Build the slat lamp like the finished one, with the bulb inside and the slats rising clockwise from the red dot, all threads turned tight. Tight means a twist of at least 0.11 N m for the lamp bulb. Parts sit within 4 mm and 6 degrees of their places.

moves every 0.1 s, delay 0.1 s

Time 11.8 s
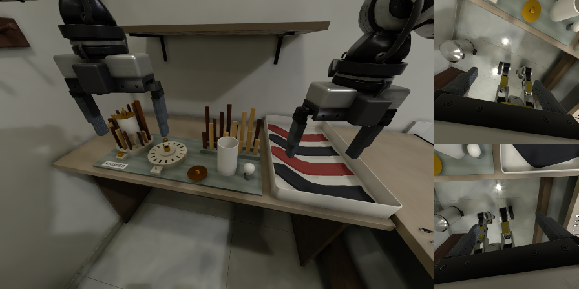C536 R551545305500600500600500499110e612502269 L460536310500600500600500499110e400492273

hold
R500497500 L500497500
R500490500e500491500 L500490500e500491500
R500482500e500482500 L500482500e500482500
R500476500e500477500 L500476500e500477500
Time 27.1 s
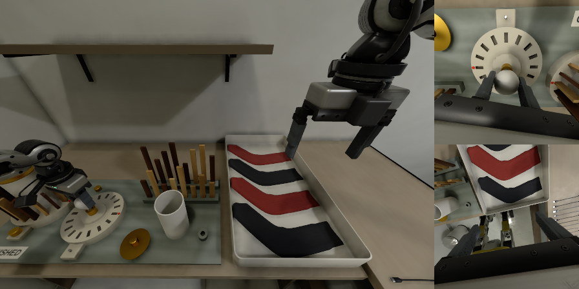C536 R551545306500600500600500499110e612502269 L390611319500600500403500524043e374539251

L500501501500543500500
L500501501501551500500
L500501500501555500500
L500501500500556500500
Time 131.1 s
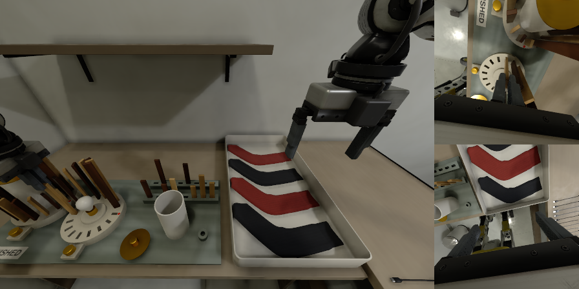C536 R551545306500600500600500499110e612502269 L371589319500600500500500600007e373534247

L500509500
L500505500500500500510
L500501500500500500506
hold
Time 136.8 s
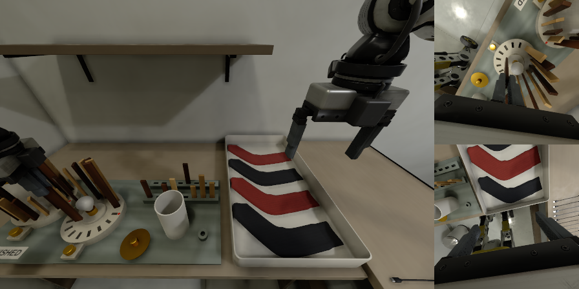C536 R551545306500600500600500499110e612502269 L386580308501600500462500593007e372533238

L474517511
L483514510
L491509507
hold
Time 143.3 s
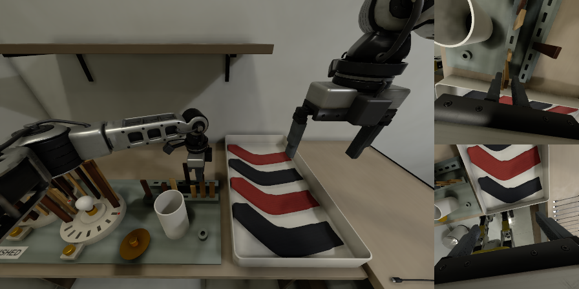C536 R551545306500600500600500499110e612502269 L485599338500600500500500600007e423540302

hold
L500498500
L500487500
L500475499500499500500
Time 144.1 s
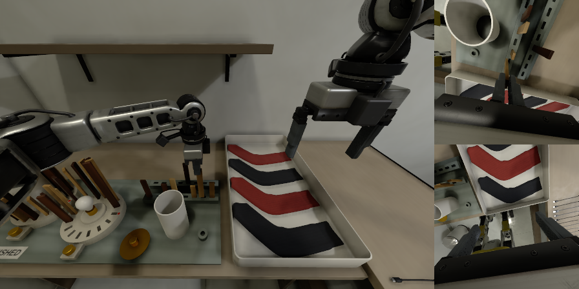C536 R551545306500600500600500499110e612502269 L483587334500600500492500600007e420535301

L465491487500485500500
L452491488500484500500
L445491488499484500500e455495471
L444492487499485500500e457493468
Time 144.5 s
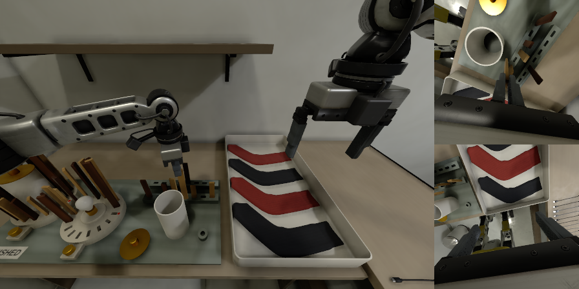C536 R551545306500600500600500499110e612502269 L467583328500600501470499595007e407534294

L445493485500487500500
L446493484500487500500
L446493483499487500500
L446494482499488501500
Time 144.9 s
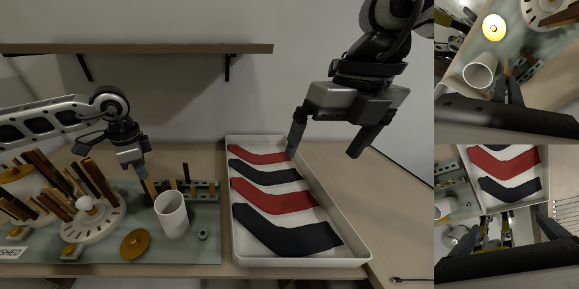C536 R551545306500600500600500499110e612502269 L444580322501600501451500587007e389532279

L446496480500488501500
L447496480500489500500
L447498480500491500500
L447500480499492501500
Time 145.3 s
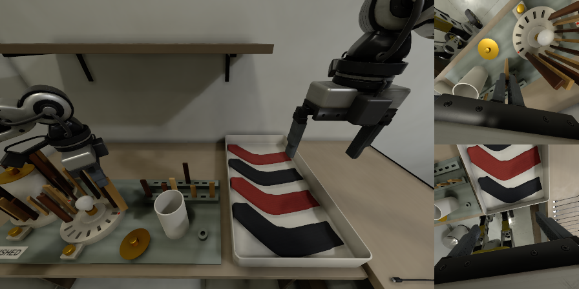C536 R551545306500600500600500499110e612502269 L421578313501600501437500578007e377532259

L446503482499493501500
L445506485500495500500
L446512490500496500500
L448517495
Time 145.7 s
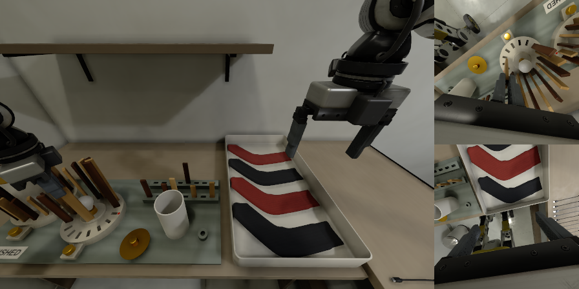C536 R551545306500600500600500499110e612502269 L398580306501600500431500572007e372533240

L456520500500499501500
L465519503
L475516504
L484511503
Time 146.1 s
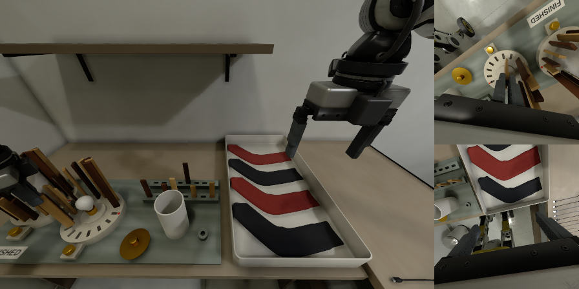C536 R551545306500600500600500499110e612502269 L380588305500600500429500571007e371533234

L492506502
hold
hold
hold
hold
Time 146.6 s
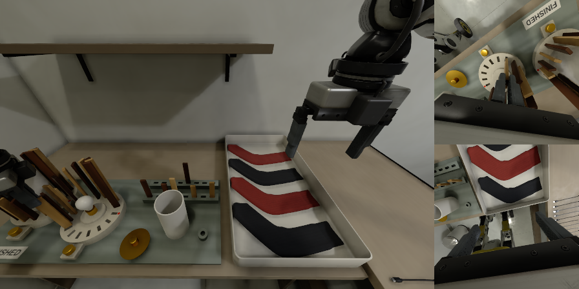C536 R551545306500600500600500499110e612502269 L377590306500600500429500571007e371533234

L500500499
L499501498
L499503498
L499504499
L499506499
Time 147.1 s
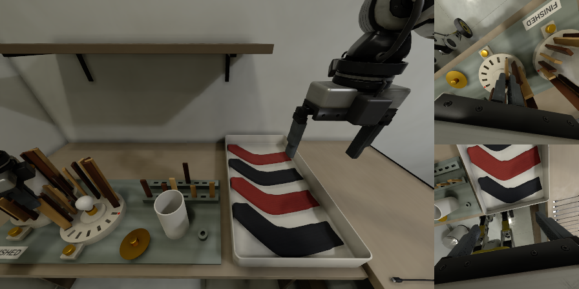C536 R551545306500600500600500499110e612502269 L377591306500600500429500571007e371533234

L500507499
L500505500
hold
hold
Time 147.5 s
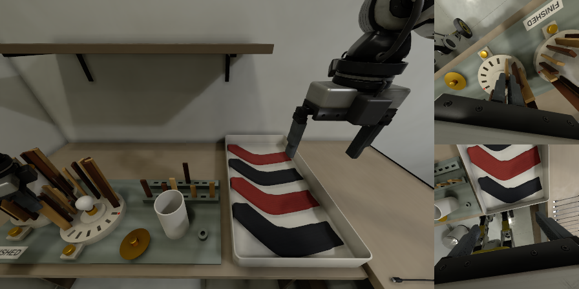C536 R551545306500600500600500499110e612502269 L377593305500600500429500571007e371533233

hold
L500505500
L500509500
L500508500
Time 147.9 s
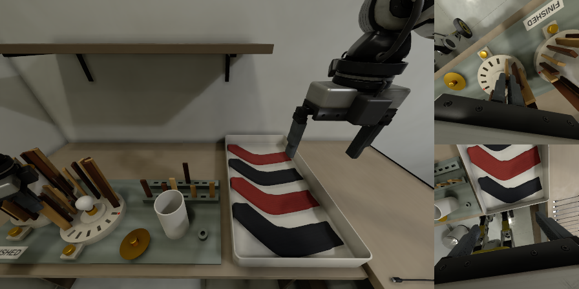C536 R551545306500600500600500499110e612502269 L377594305500600500429500571007e371533234

L500504500500500500510
L500501500500500500506
L500498500
L500487500
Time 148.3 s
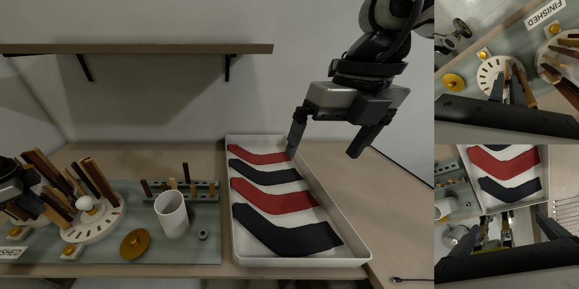C536 R551545306500600500600500499110e612502269 L376596305500600500429500571013e371533234

L502475501
L512465507500502500500
L523461513500505500509
L532461517500508500500
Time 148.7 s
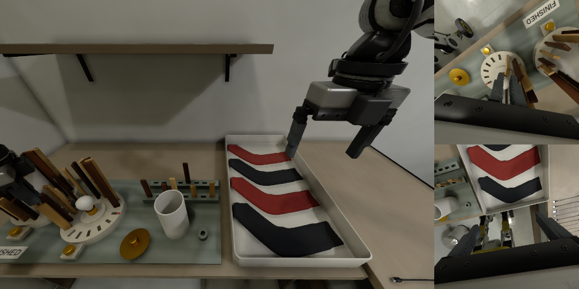C536 R551545306500600500600500499110e612502269 L380584307500600500431500572015e371533235

L537465519500509500500e505496531
Re501498499 L540470521499510500500e507493535
L542474523499511500500e509493537
L544480524500513500500e512492538
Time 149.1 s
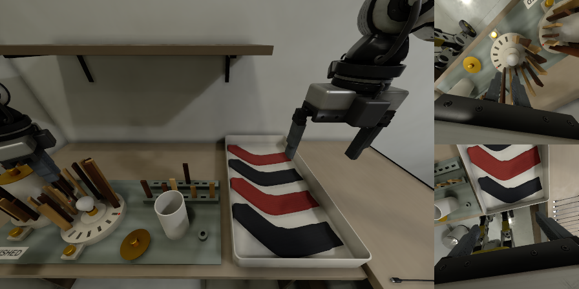C536 R551546306500600500600500499110e612502269 L396571316500600500442500581022e373532247

L546487525500514499500e515494540
L547496526500514499500e518495540
L547504526500514500500
L547510526500514500500
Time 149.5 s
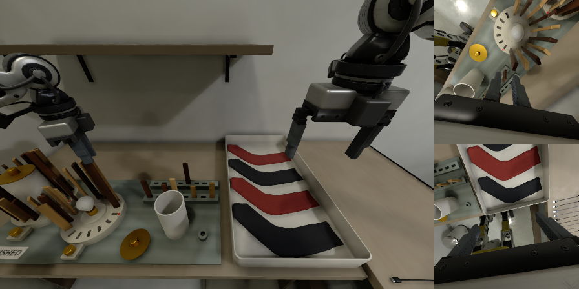C536 R551545306500600500600500499110e612502269 L415566327500600500459500591022e379529264

L546515525500513500500
L545519525501512500500
L544521524501513500500
L544522524500513499500
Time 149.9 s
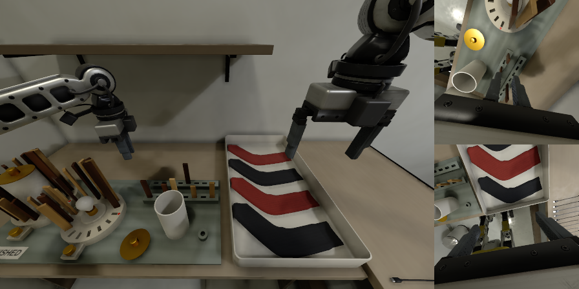C536 R551545306500600500600500499110e612502269 L435573338499600500478500597022e390530280

L543523524500512499500
L542524523501509500500
L542525523501507500500
L540526522501506500500
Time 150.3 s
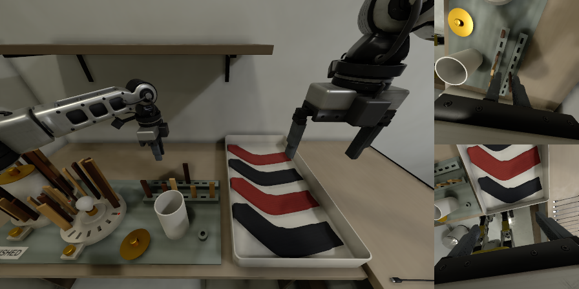C536 R551545306500600500600500499110e612502269 L453583348500600500493500600022e404534292

L536526520500506500500
L526522514
L515517508
L505509504
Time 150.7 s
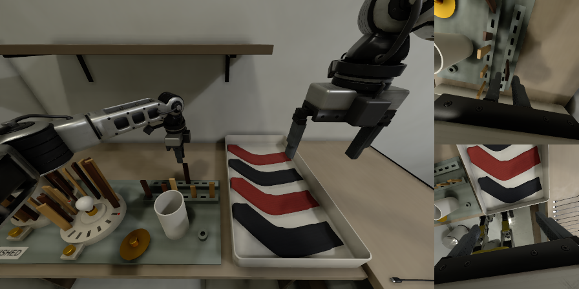C536 R551545306500600500600500499110e612502269 L466593355500600499500501600022e419538300

hold
L500500500
hold
L500502500
L500508500
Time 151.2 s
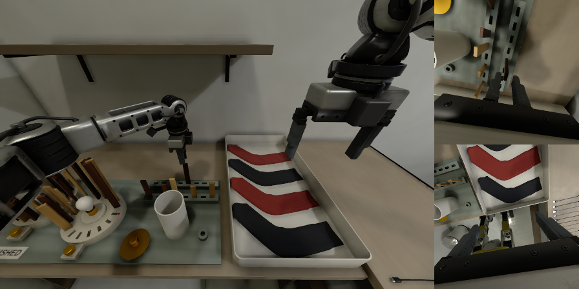C536 R551545306500600500600500499110e612502269 L467595356500600500500500600022e420539301

L500514500
L500516500
L500513500
L500508499
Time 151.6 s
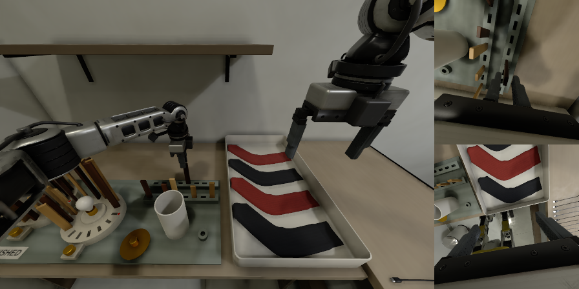C536 R551545306500600500600500499110e612502269 L467600356500600500500500600022e421541301

hold
hold
L499500500500500500478
hold
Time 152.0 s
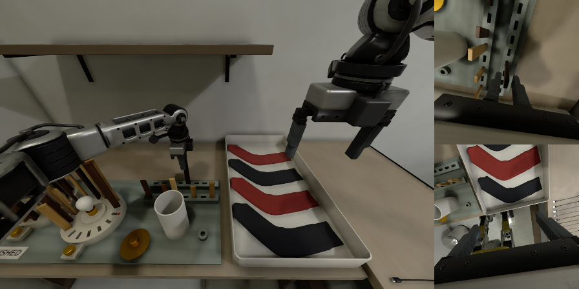C536 R551545306500600500600500499110e612502269 L467602356500600500500500600022e421542301

L500500500
hold
L500498500
L500487500
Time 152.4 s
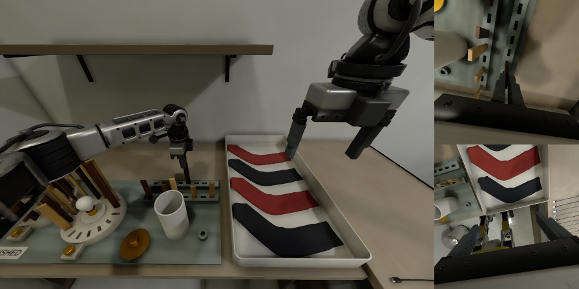C536 R551545306500600500600500499110e612502269 L467602356500600500500500600007e421542301

L498475500
L487474497500495500500
L475481494500491500500
L470489492500488499500
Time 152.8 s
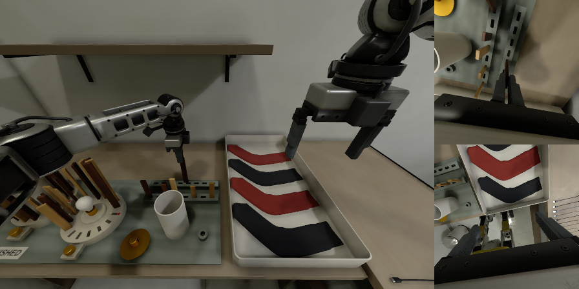C536 R551545306500600500600500499110e612502269 L463593355500600500495500600007e418539300

L471493490500487500500
L471496486500485500500
L470496482500482500500e470494482
L471497476499480500500e469494479
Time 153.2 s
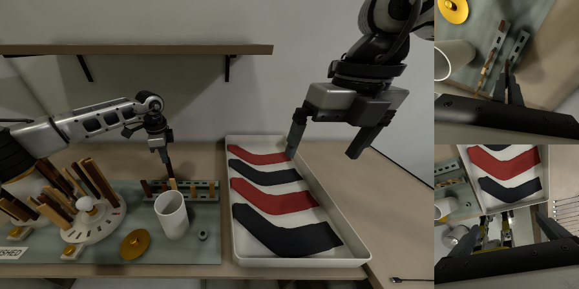C536 R551545306500600500600500499110e612502269 L451590350500600501475499597007e407537294

L474497471499480500500e470497477
Re500501501 L476497467500480500500e470501473
L477497463500480500500e470501470
L477498460499480500500e471498468
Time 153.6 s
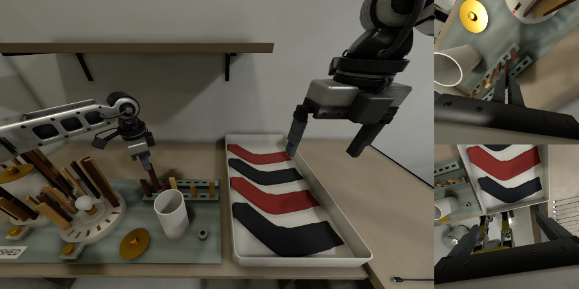C536 R551545306500600500600500499110e612502269 L440588337500600501447499585007e393535284

L476499460499480500500
L473499462499480500500
L470498465500480500500
L465500467500480500500
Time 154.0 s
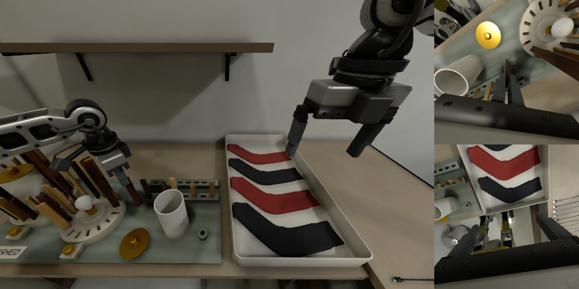C536 R551544306500600500600500499110e612502269 L429587320500600501425500566007e381535269

L461501469499481500500
L455502471499485500500
L451504474499489500500
L447506481500492500500
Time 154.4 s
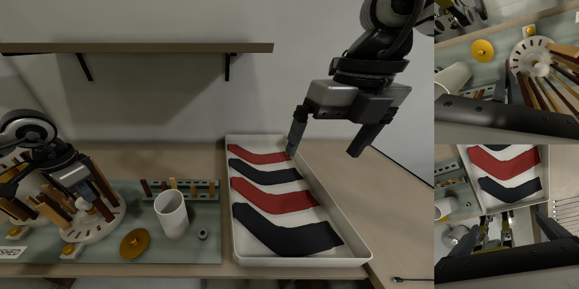C536 R551544306500600500600500499110e612502269 L411587307500600500411500545007e373534248

L446507488500494500500
L451508494
L460507498
L471506500500500501500
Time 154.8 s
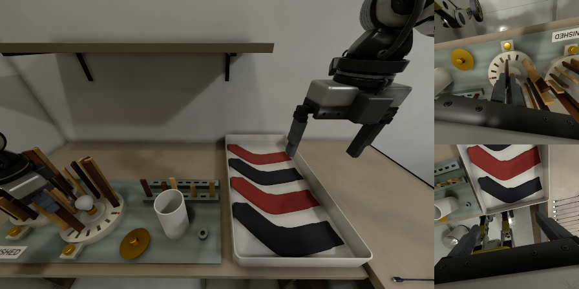C536 R551544306500600500600500499110e612502269 L390590302501600500408501538007e371533233

L480504501
L490502501
hold
hold
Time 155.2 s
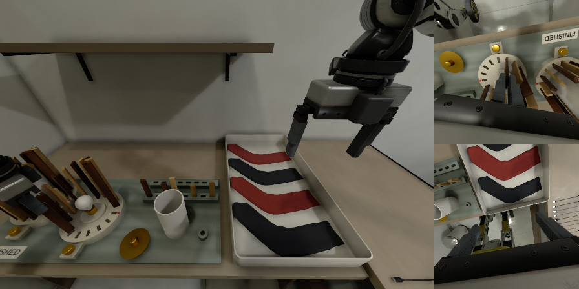C536 R551544306500600500600500499110e612502269 L383592302500600500408500538007e371533231

hold
L499501498
L499502497
L499503497
L500504499
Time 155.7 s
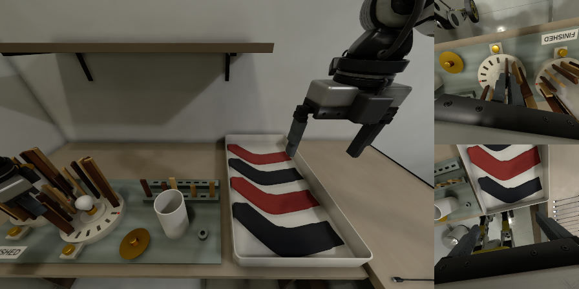C536 R551544306500600500600500499110e612502269 L383592301500600500408500538007e371533230

L500506500
L500508500
hold
L500502500
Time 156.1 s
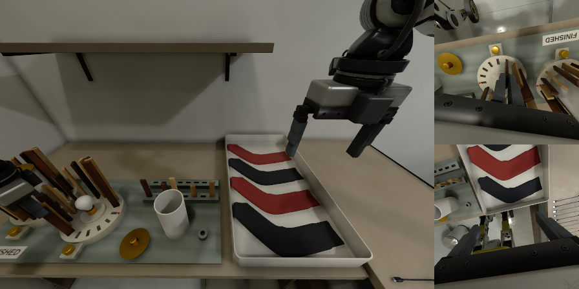C536 R551544306500600500600500499110e612502269 L383595301500600500408500538007e371533230

hold
hold
L500505500
L500509500
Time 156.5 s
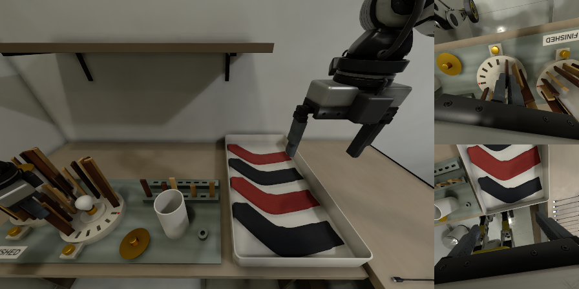C536 R551544306500600500600500499110e612502269 L383595301500600500408500538007e371533230

L500507500
L500503500500500500510
L500501500500500500506
hold
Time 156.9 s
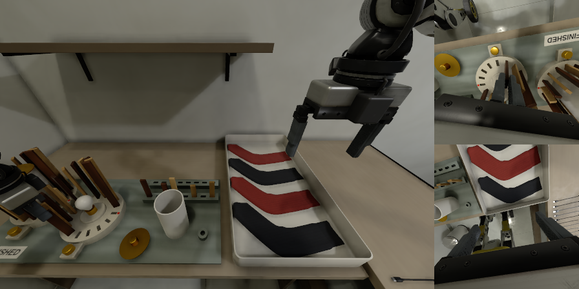C536 R551544306500600500600500499110e612502269 L383598301500600500408500538015e371533230

hold
L500498500
L500488500
L502477501
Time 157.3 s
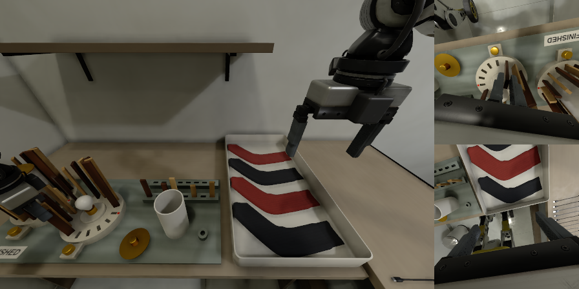C536 R551544306500600500600500499110e612502269 L383597301500600500408500538013e371533230

L510476505500504500500
L519481509500507500500
L527488513500510500500
L532493515500512500509
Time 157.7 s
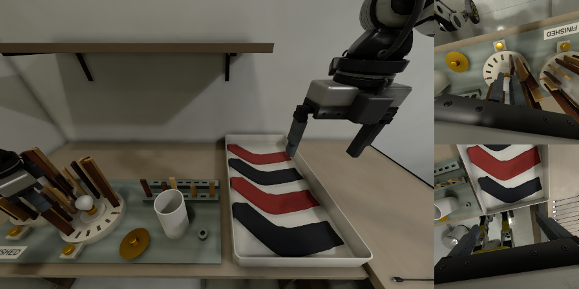C536 R551544306500600500600500499110e612502269 L388588304500600501410500544013e371533232

L534496516500515500500e503500527
L535497517500517500500e503500529
L535498517500518500500e505501530
L535499516500518500500e506501531
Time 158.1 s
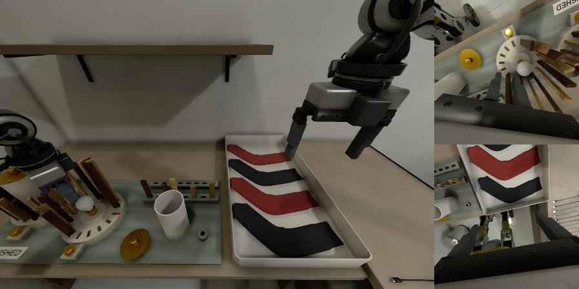C536 R551545305500600500600500499110e612502269 L403587311500600500423500564022e372534243

L535500516500518500500
L534500517500518500500
L534501517500518500500
L535502517500518500500
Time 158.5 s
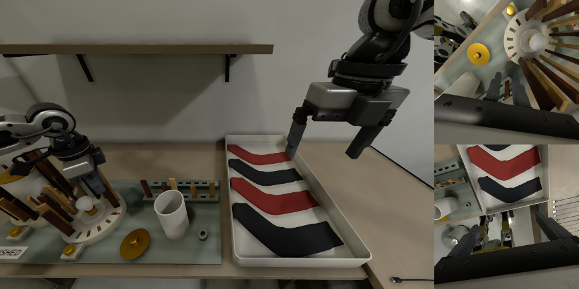C536 R551545306500600500600500499110e612502269 L417587318500600500442500582022e376535257

L535503517500519499500
L535503517500518499500
L535504517500518500500
L535505517500518500500
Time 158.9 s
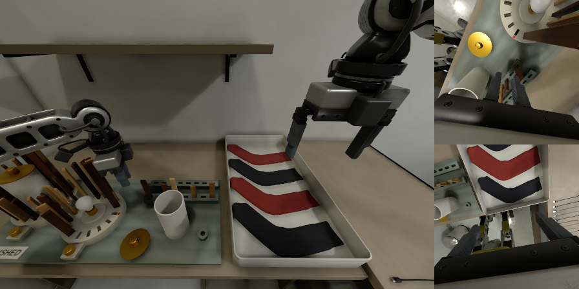C536 R551545306500600500600500499110e612502269 L432588325500600500467500594022e383536270

L535507517500517500500
L535508517501516500500e525502527
L538510518501514500500e529501528
L538512518500512500500
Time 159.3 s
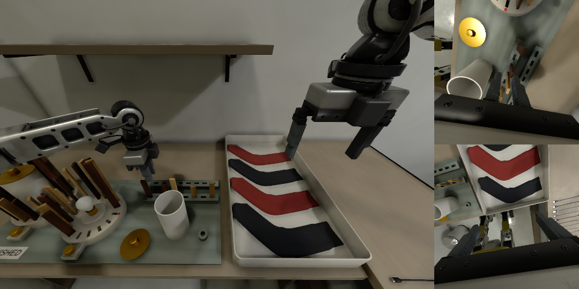C536 R551546306500600500600500499110e612503269 L447592333500600500491500600022e393538283

L529514514500507500500
L517513509
L507508504
L502503501500500499500
